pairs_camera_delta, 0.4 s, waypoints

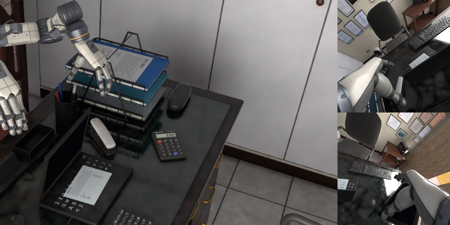R -383 5 1316, -10 80 58, 70 48 -53, 96, tips 15 -12 123, 21 106 124, 4 106 125, -13 107 122, -28 104 102. L -249 -86 1676, -24 81 53, -89 -40 21, 96, tips 15 12 123, 21 -106 124, 4 -106 125, -13 -107 122, -28 -104 102. Camera 1212, 10 -81 -58

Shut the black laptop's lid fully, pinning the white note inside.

R: position x=+0 y=-1 z=+0 | L: position x=+3 y=+84 z=-34 rotation rx=+2.7 ry=-0.8 rz=-5.2
